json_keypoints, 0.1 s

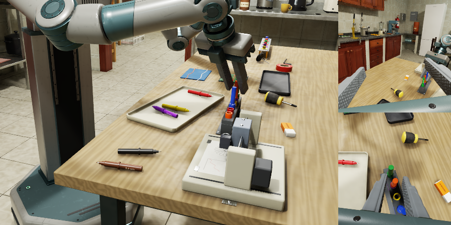R 691 195 84, -12 54 -83, 98 21 0, 32. L 454 498 297, 93 -37 -7, -35 -92 19, 128. Camera 1251 -440 348, -74 55 -38, 59 81 3
{"right": {"points": [704.7, 129.4, 183.2, 665.2, 189.2, 83.4, 716.4, 200.4, 83.6]}, "left": {"points": [342.3, 541.7, 305.6, 427.8, 429.8, 311.5, 479.3, 565.5, 282.7]}}

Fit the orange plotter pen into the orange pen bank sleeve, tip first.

{"right": {"points": [704.7, 129.3, 183.0, 680.9, 192.4, 83.3, 700.8, 196.8, 83.4]}}
